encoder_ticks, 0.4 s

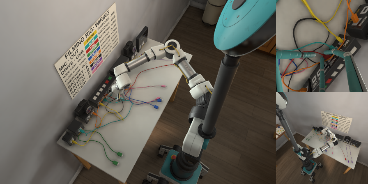R joints 114 36 -114 93 -97 60 -123, 687 -104 44, 41 5 -91, 91 5 41, 26, tips 0 -29 167, 15 5 196, -12 8 196. Torso joints 247. Base. Camera 146 500 1367, 25 -47 -85, -88 -47 0
3350,2452,747,3102,941,2725,646,26,0,-29,167,15,5,196,-12,8,196,247,0,0,2048

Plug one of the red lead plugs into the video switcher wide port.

3351,2453,748,3102,942,2726,645,24,0,-29,167,12,6,199,-12,7,199,247,0,0,2048
